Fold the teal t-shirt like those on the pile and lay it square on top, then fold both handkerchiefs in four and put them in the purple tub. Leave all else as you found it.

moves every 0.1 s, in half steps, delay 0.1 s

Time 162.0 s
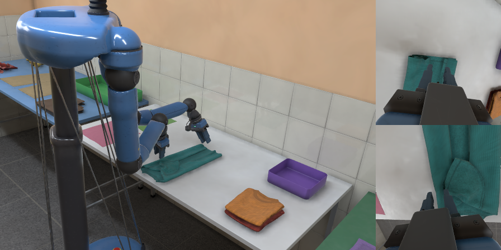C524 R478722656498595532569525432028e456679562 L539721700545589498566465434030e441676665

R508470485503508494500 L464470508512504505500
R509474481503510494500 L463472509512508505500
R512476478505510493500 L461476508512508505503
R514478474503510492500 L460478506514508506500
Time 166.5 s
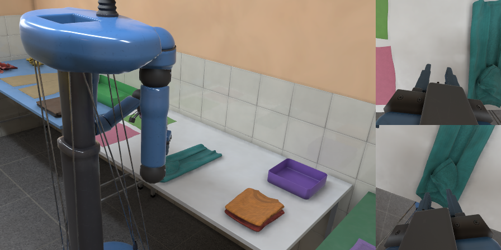C524 R483710639506596529598500480040e481679547 L464708695525593527555510417038e394679627

R516504472491482487500 L492506443504534513500
R513506472491480487500 L494506446505532512500
R513506475488480487500 L496506447505532512500
R510506478489480488500 L495506450504534510500
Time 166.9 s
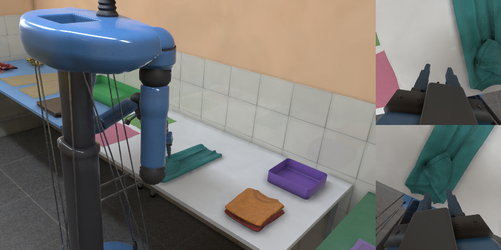C524 R486711633512597523599489496040e482678543 L462710682522594525531517406041e386677624

R507506481490478492500 L495508453501534510500
R502506482492476497500 L495510453499532511500
R502508482490474501500 L498510453497532511500
R502512482490474504500 L500510455494534511500
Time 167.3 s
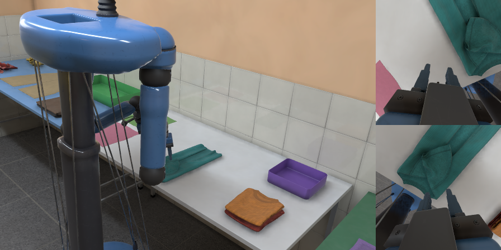C524 R488712628514597518598483514040e482678541 L461711671520596521504521402041e380676625

R502512485491474502500 L498514456494534514500
R501514483491474502500 L497516457495534512500
R501516483490474504500 L497516457494532511500
R499516484490474504500 L498518459494532511500
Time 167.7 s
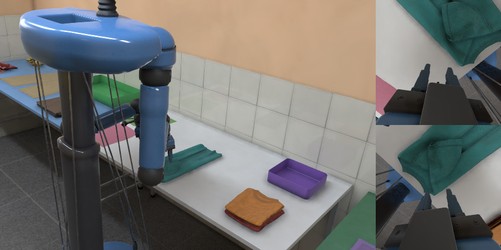C524 R488715625510599514594486532040e480678539 L461714663516598514481517403041e379676627

R501516486491474502500 L498518462494534511500
R499518487493472504500 L499520463494534511500
R499520487491472505500 L499520466495532512500
R498518489490474504500 L500520467495532512500
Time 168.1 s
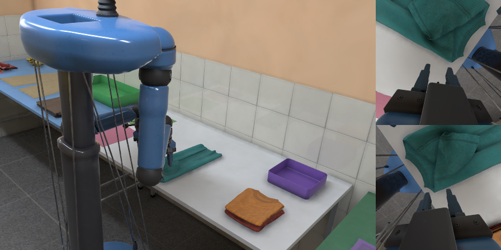C524 R488719621504600507584493554040e479677539 L460719653509599505452509413041e379676630

R498516491491478502500 L500518473495528510500
R497514494494482503500 L500516479495524507500
R499510496496486501500 L501512486497518506500
R499506496497490500500 L501508489498512504500
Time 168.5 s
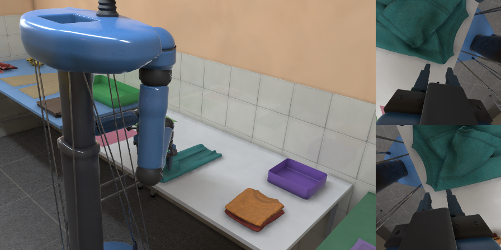C524 R488723619500600502573499568040e479678540 L460723647502600501434502425041e381677633

R499504499499496501500
hold
hold
hold
